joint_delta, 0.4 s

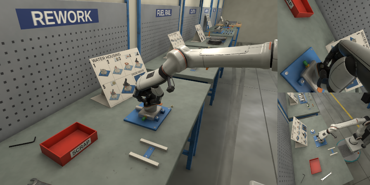R joints 7 4 97 -19 44 -32, 674 -105 980, 7 -35 -93, 98 19 0, 4, tips 24 49 154, 25 88 157, 9 61 106, -14 57 94, -30 55 85. Torso joints 327. Base. Camera 348 588 1396, 44 -79 -43, -88 -48 0

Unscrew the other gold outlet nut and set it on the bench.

R482524473481513523499t500500500i501496499m500500500r500500499l500500500 B500500500
